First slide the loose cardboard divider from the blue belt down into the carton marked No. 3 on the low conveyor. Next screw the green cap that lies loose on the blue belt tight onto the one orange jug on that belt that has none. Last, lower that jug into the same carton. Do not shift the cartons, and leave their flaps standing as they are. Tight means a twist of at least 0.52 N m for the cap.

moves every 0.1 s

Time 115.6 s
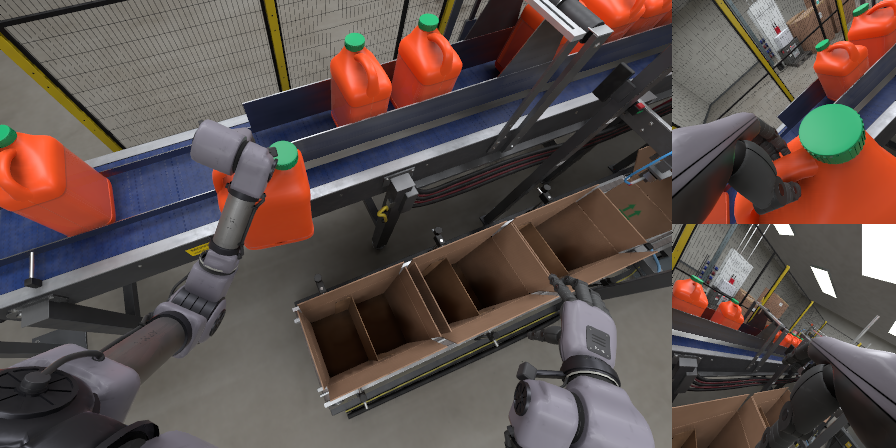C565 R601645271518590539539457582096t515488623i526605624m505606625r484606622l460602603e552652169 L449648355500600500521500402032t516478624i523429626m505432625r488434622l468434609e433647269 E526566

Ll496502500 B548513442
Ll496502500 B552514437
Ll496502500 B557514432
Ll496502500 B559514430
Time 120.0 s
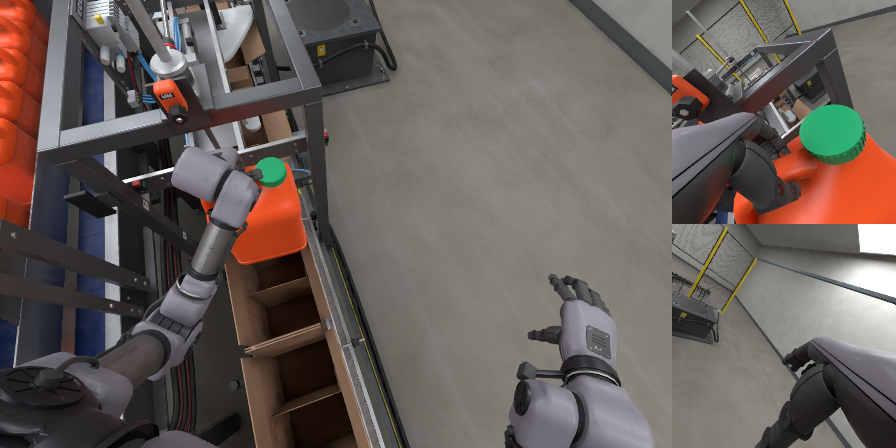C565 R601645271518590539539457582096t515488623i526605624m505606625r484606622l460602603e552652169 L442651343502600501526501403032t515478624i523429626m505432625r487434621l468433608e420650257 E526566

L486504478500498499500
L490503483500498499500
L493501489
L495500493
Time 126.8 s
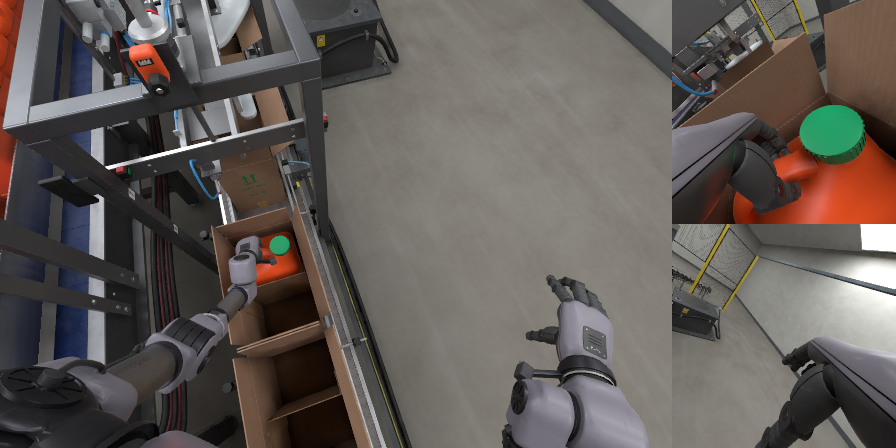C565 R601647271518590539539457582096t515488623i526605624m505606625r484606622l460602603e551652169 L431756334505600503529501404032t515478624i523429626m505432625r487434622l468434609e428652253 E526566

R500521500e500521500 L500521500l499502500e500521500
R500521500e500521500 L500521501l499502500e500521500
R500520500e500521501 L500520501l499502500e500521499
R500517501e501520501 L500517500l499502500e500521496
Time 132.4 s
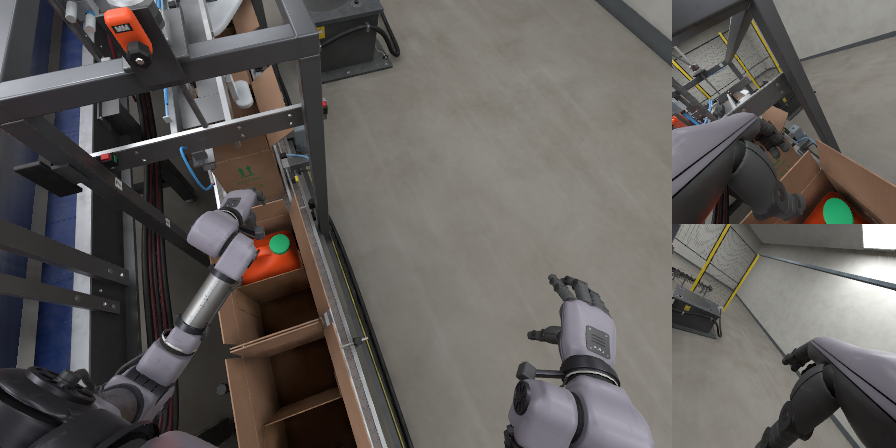C565 R601646271518590539539457582096t515488623i526605624m505606625r484606622l460602603e552652169 L447679337510599513501513401058t515490624i524417625m505417625r486417622l464416610e412651232 E526566

done
